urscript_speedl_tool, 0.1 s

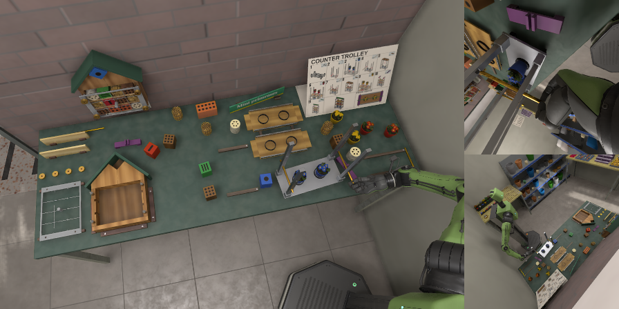R 478 1227 385, -94 -34 -10, -33 94 -11, 0, tips 18 38 105, 19 53 107, 6 43 64, -10 38 59. Base. Camera 1381, -1 92 38, 100 1 0

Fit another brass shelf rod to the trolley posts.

speedl(in_tool([0.009, 0.002, -0.001, -0.04, -0.02, -0.03]), a=5)
rq_move(255)
set_thumb([0.000, 0.000, 0.000])
set_index([0.000, 0.000, 0.000])
set_middle([0.000, 0.000, 0.000])
set_ring([0.000, 0.000, 0.000])
set_base([0.000, 0.000, 0.00])
